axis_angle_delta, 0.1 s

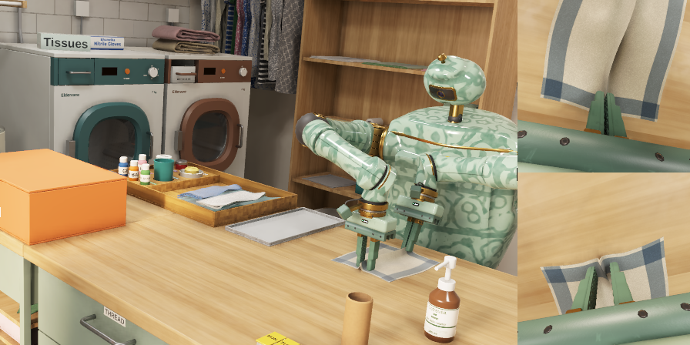R 549 -37 14, 1 0 -100, -21 -98 0, 20. L 376 0 21, 34 -6 -94, -17 -99 0, 3. Base. Camera 1921 511 545, -83 -52 -22, -55 83 8

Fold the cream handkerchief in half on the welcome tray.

right position: 0.0 -0.1 -0.3; rotation: 0.41 -0.89 0.21 0.2; gripper: 1.7
left position: 0.0 0.0 0.0; rotation: 0.03 0.38 -0.93 0.1; gripper: 0.3
base: 0.0 0.0 0.0
